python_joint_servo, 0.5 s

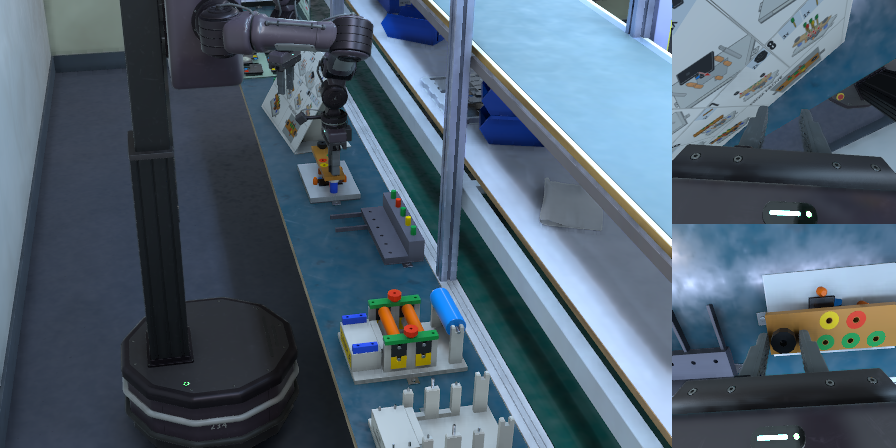R joints 92 24 -123 112 -59 -10 -6, 362 -88 91, 0 -1 -100, 0 100 -1, 35. L joints 106 90 -125 130 -75 -12 -92, 300 345 158, 0 0 -100, -64 -76 0, 37. Torso joints 774. Base. Camera -104 -2467 1238, 17 86 -48, 98 -19 0
right.servo_j([1.611, 0.420, -2.154, 1.947, -1.029, -0.166, -0.100])
right.gripper.move(0.035)
left.servo_j([1.846, 1.567, -2.183, 2.269, -1.308, -0.213, -1.598])
left.gripper.move(0.037)
torso.move(0.774)
base.move(0.000, 0.000, 0.000)

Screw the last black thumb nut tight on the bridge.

right.servo_j([1.656, 0.395, -2.203, 1.958, -0.984, -0.143, -1.143])
left.servo_j([1.848, 1.568, -2.180, 2.271, -1.313, -0.210, -1.596])
torso.move(0.772)
